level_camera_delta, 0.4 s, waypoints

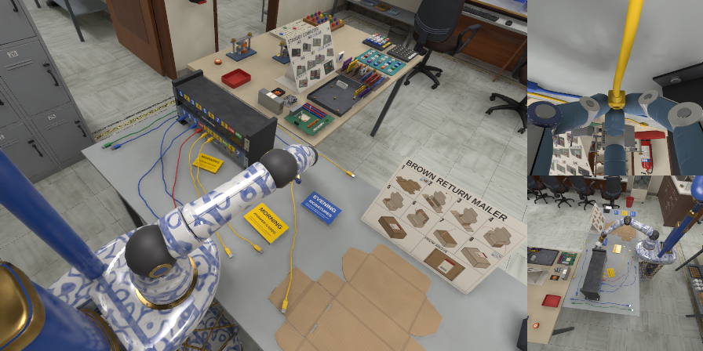R 192 887 836, -8 76 64, -91 -32 26, 6, tips 0 -13 145, 12 8 145, -5 2 146. Base. Camera 944, 6 77 64, 100 -8 0

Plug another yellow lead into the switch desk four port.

R504429468503524500494t500509496i489490493m510493493 B500500500
